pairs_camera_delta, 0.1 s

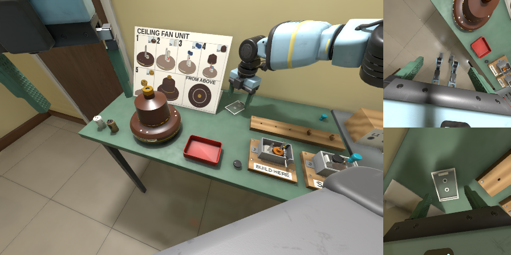R 203 -119 623, 0 67 74, 61 59 -53, 80. L -162 -50 218, 0 66 75, 95 -22 20, 110. Base. Camera 440, 0 -66 -75

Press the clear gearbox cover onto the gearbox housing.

R: position x=+2 y=+3 z=+7 rotation rx=+0.5 ry=+1.6 rz=+1.9 | L: position x=+0 y=+0 z=-1 | base forward=+0 left=+0 turn_left=+0.0
